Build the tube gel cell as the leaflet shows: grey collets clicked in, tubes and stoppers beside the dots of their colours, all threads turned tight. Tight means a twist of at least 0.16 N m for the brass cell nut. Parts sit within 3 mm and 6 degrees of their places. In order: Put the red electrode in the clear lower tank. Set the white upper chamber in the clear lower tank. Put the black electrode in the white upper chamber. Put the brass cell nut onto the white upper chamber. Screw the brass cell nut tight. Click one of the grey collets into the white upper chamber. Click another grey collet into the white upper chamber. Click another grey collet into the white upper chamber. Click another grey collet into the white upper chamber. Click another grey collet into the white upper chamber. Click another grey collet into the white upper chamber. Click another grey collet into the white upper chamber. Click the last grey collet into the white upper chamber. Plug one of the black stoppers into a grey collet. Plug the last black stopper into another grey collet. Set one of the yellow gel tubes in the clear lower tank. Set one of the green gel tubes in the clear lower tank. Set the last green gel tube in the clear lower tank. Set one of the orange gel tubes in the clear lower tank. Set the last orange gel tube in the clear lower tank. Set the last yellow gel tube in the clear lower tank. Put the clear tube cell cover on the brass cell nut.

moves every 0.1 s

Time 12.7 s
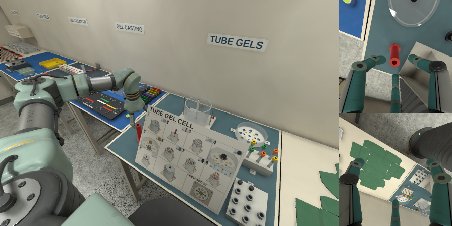C540 R636551227500600500416500554142t500418647i571541647m429541647e619514162 L459626381500600500594500535054t500539647i528484647m472484647e405557337 E533540

Lt500497499i494504498m506504498
Lt500492497i487507495m513507495
Lt500497500i500499500m500499500
L500498500i504498502m496498502
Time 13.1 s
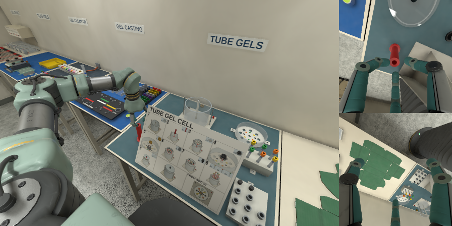C540 R636551227500600500416500554142t500418647i571541647m429541647e619513162 L459625381500600500594500535034t500530645i520488644m480488644e405557337 E533540

hold
Li503499501m497499501
hold
hold
L499505498t500497499i496502499m504502499
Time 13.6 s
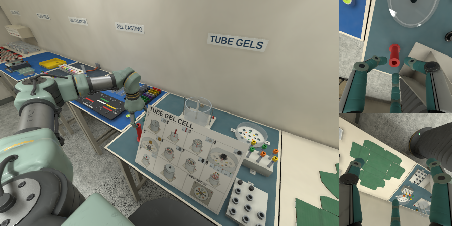C540 R636551227500600500416500554142t500418647i571541647m429541647e619513162 L459625381500600500594500535044t500530647i526485647m474485647e405557337 E533540

L499512498t500492497i490505496m510505496
L498520498t500496499i495502499m505502499
L497524498t500501501i502499501m498499501
L497523498
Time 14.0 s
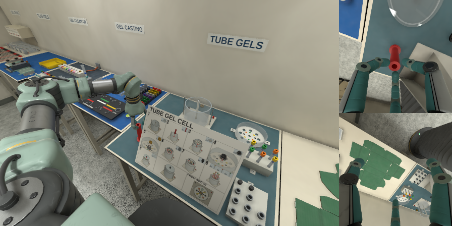C540 R636551227500600500416500554142t500418647i571541647m429541647e619513162 L459631381500600500594500535033t500525646i520488645m480488645e405559337 E533540

L498518498
L499510498
L499504498
L499500499
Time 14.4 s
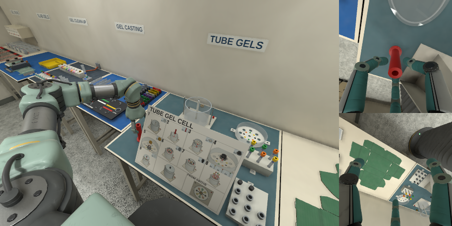C540 R636551227500600500416500554142t500418647i571541647m429541647e619513162 L458636380500600500594500535039t500527647i524486647m476486647e405561337 E533540

Lt500496500i496502500m504502500
Lt500495500
Lt500495500i495503500m505503500
Lt500495500i495503500m505503500
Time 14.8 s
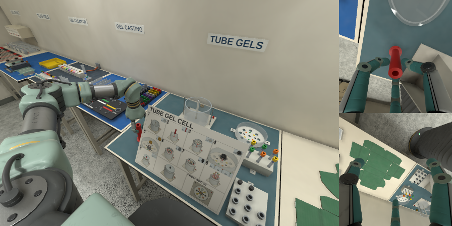C540 R636551227500600500416500554142t500418647i571541647m429541647e619513162 L458636381500600500594500535029t500522647i520489647m480489647e405561337 E533540

Lt500495500i495503500m505503500
Lt500495500i495503500m505503500
Lt500500499i500500499m502501500
Lt500493496i491506495m509505495
Lt500486493i482511490m517510490
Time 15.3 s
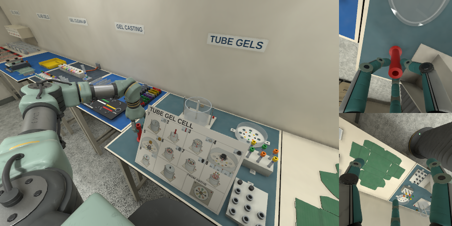C540 R636551227500600500416500554142t500418647i571541647m429541647e619513162 L458636381500600500594500535024t500520646i518490647m484490647e405561337 E533540

Lt500481490i476514485m523513485
Lt500481491m521512487
Li478513486
Li478514486
Lt500483492
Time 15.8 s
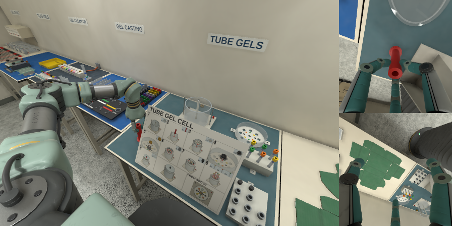C540 R636551227500600500416500554142t500418647i571541647m429541647e619513162 L458636381500600500594500535021t500518646i516490646m485491646e405561337 E533540

hold
hold
L500492499
L500484499
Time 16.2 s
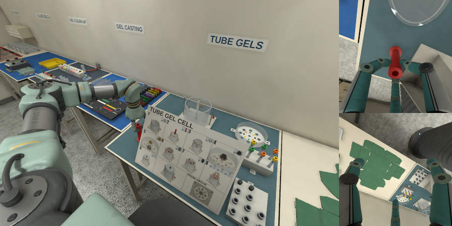C540 R636551227500600500416500554142t500418647i571541647m429541647e619513162 L458636380500600500594500535021t500519646i516490646m485491646e405561337 E533540

L500468499
L499455499
L500443499
L500437499
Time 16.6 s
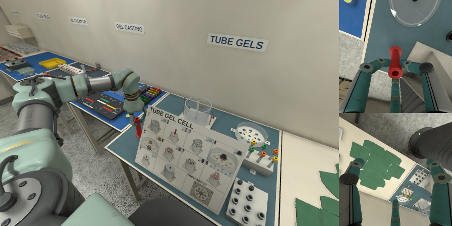C540 R636551227500600500416500554142t500418647i571541647m429541647e619513162 L458626381500600500594500535021t500519646i516490646m485491646e404557336 E533540

L500434499
L499434499
L499434499
L500434499
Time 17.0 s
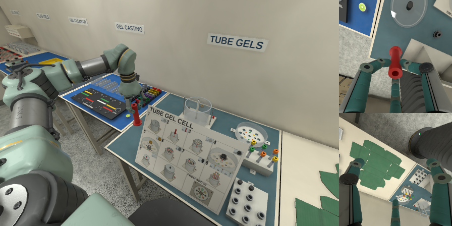C540 R636551227500600500416500554142t500418647i571541647m429541647e619513162 L458604381500600500594499535021t500519646i516490646m485491646e404549336 E533540

L500434499
L500435499
L500442499
L500451498
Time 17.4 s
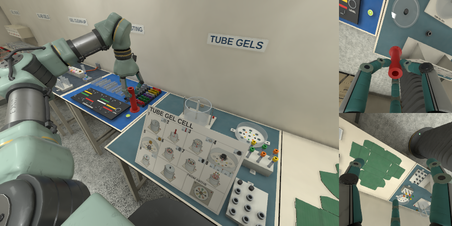C540 R636551227500600500416500554142t500418647i571541647m429541647e619513162 L458579381501600500594499535021t500519646i516490646m485491646e407540336 E533540

L499464498i478515486
L499476499
L499487499
hold
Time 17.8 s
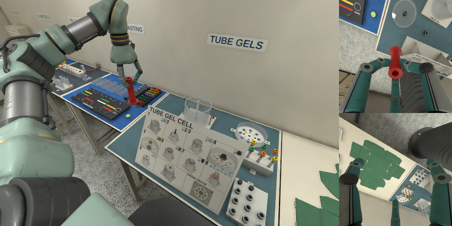C540 R636551227500600500416500554142t500418647i571541647m429541647e619513162 L458570381500600500594500535021t500519646i517490646m485491646e409535336 E533540

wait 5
L499499499
hold
hold
B500500498
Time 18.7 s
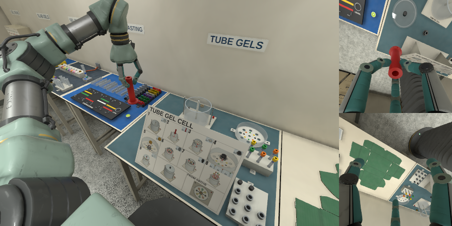C540 R636551227500600500416500554142t500418647i571541647m429541647e619514162 L458570381500600500594500535021t500519646i517490646m485491646e409535336 E533540

B500500492
B500500482
L500499498 B500499472
B500499462
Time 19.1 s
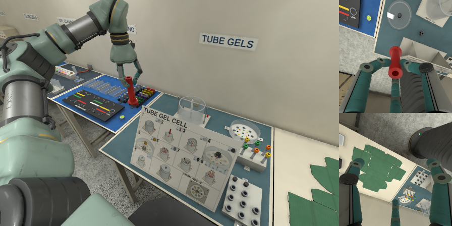C540 R636551227500600500416500554142t500418647i571541647m429541647e620513163 L458570381500600500594500535021t500519646i517490646m485491646e407535335 E533540

B500499454
B501499445
B501499438
B500499432
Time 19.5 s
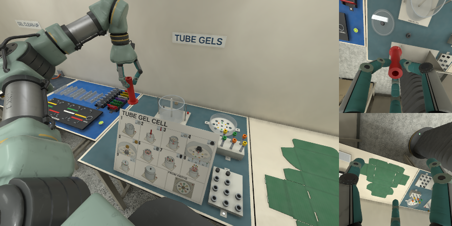C540 R636551227500600500416500554142t500418647i571541647m429541647e619513162 L458570381500600500594500535021t500519646i517490646m485491646e409535336 E533540

B500499427
Li478516485m520513487 B500499422
B501499417
B500499415
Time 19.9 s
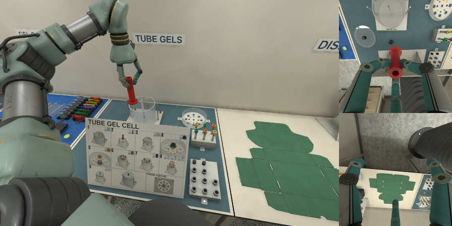C540 R636551227500600500416500554142t500418647i571541647m429541647e621514166 L458570380500600500594500535021t500519646i517491646m485492646e405535333 E533540

B501499414
B500499415
B501498415
B500498417
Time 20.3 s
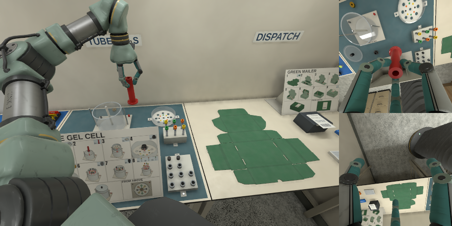C540 R636551227500600500416500554142t500418647i571541647m429541647e620514166 L458570380500600500594500535021t500519646i517491646m485492646e405535333 E533540

B501499421
B500499426
Lt501481491i478515486m519512488 B500499431
B500499437
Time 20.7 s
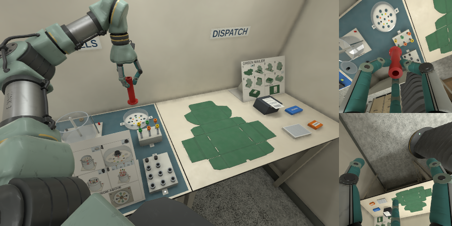C540 R636551227500600500416500554142t500418647i571541647m429541647e620514165 L458570380500600500594500535021t500519646i517491646m485491646e406535334 E533540

B501499445
B501499453
B500499461
B500500470
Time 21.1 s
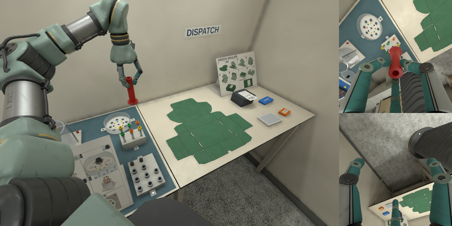C540 R636551227500600500416500554142t500418647i571541647m429541647e619514163 L458570381500600500594500535021t500519646i517491646m485491646e407535335 E533540

B500500481
B500500491
hold
hold
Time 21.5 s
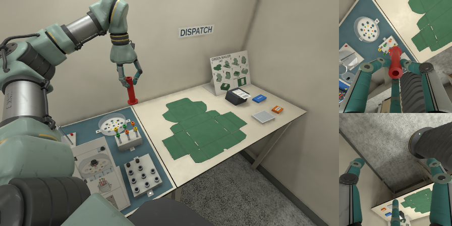C540 R636551227500600500416500554142t500418647i571541647m429541647e619514162 L458570381500600500594500535021t500519646i517491646m485491646e409535336 E533540

hold
hold
hold
hold
L499505498
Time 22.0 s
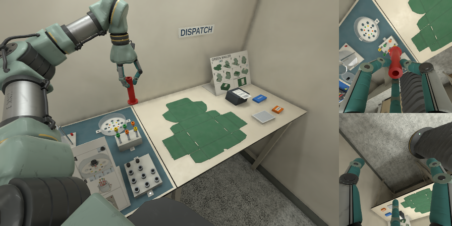C540 R636551227500600500416500554142t500418647i571541647m429541647e619513162 L458570381500600500594500535021t500519646i517491646m485491646e409535336 E533540

L497514498
L490528497500499500500
L481538496500498500500
L466540493500496500500
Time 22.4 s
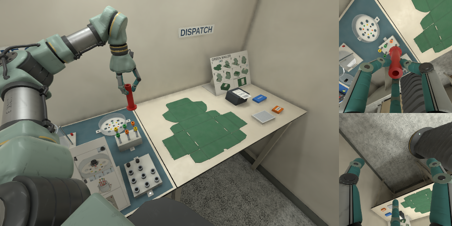C540 R636551227500600500416500554142t500418647i571541647m429541647e618513162 L454580380500600500593500536021t500519646i517491646m485491646e405540335 E533540

L453536491500495500500
L442524488500494499500t501481491m518513489
L437515487500494500500
L434506486500494500500
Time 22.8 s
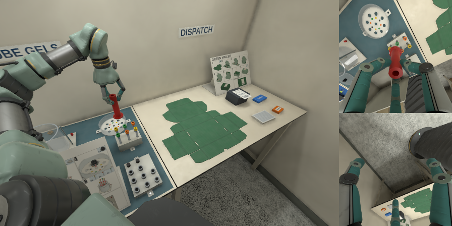C540 R636551227500600500416500554142t500418647i571541647m429541647e619514162 L435589376500600500591500542021t500519646i517491646m485492646e393548326 E533540

L434501486500493500500
L434498487500493500500
L435497487500493500500
L435497487500493501500
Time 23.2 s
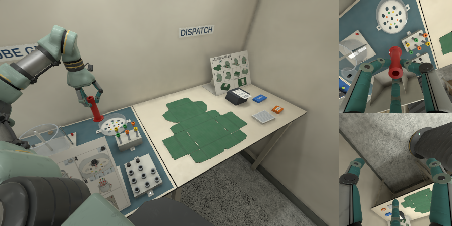C540 R636551227500600500416500554142t500418647i571541647m429541647e619513162 L413589372501600500587499550021t500519646i517491646m485492646e383554315 E533540

L435497486500493501500
Re500499501 L434497486500493501500e484503474
Re500499501 L434497486500493500500e485496474
Re500499501 L434497486500494500500e486490475
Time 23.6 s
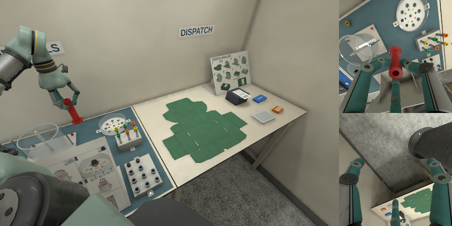C540 R636551227500600500416500554142t500418647i571541647m429541647e619513162 L390589368501600500582499557021t500519646i517491646m485492646e377556305 E533540

Re500499501 L435497486500494500500e488487477
L435497486500493501500e491485479
L435497486500493501500t501481491m518512489e493482483
L435499486500493501500t501481491e495480488
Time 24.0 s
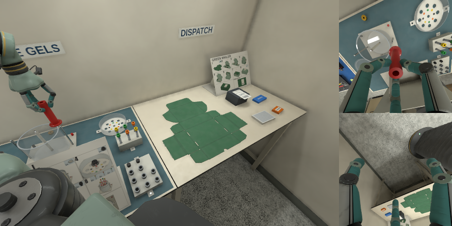C540 R636552228500600500416500554142t500418647i571541647m429541647e619514163 L368589363501600500578500563021t500519646i517491646m485492646e373552298 E533540

L436501487500494501500t501481490e498479492
L443504488500494501500e500485498
L453506490501495501500e501493501
L468507492
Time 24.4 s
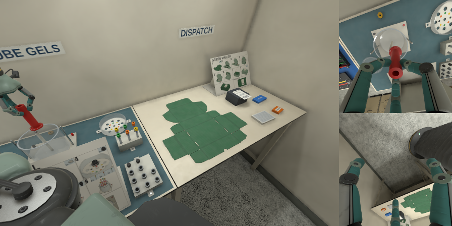C540 R636551228500600500416500554142t500418647i571541647m429541647e619513163 L349590360500600500573500568021t500519646i517491646m485492646e373546296 E533540

L481508495501498500500
L492505497
hold
L500499498500500501500
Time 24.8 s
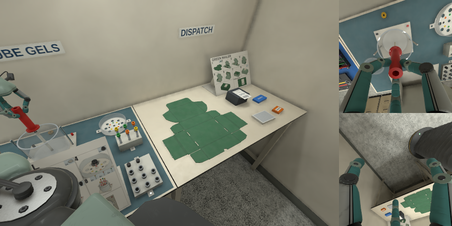C540 R636551228500600500416500554142t500418647i571541647m429541647e619513163 L346592359501600500572499569021t500519646i517491646m485492646e373547296 E533540

hold
L500498498
hold
hold
L499502498501501500500
